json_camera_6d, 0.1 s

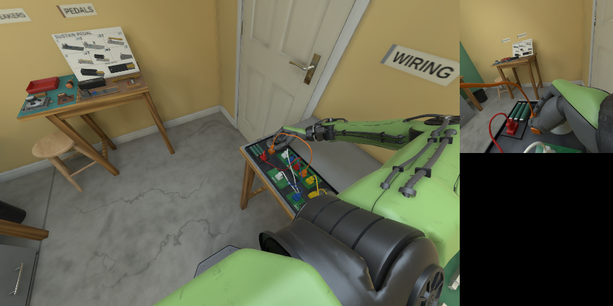R 201 -34 688, -66 66 34, -46 -72 51, 3, tips 17 35 125, 15 61 126, 7 45 62, -10 43 55. Base. Head -29 52. Camera 570, 0 -62 -78
{"arm": {"position": [0.201, -0.034, 0.688], "rotation": [-0.591, -0.182, -0.786, -0.460, -0.725, 0.514], "gripper": 0.003, "thumb": [0.017, 0.035, 0.125], "index": [0.015, 0.061, 0.126], "middle": [0.007, 0.045, 0.062], "ring": [-0.010, 0.043, 0.055]}, "base": [0.000, 0.000, 0.000], "head": [-0.500, 0.899]}

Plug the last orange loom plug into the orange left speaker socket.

{"arm": {"position": [0.201, -0.034, 0.688], "rotation": [-0.590, -0.182, -0.787, -0.461, -0.724, 0.513], "gripper": 0.000, "thumb": [0.016, 0.049, 0.120], "index": [0.017, 0.047, 0.122], "middle": [0.006, 0.045, 0.062], "ring": [-0.010, 0.043, 0.056]}, "base": [0.000, 0.000, 0.000], "head": [-0.499, 0.899]}
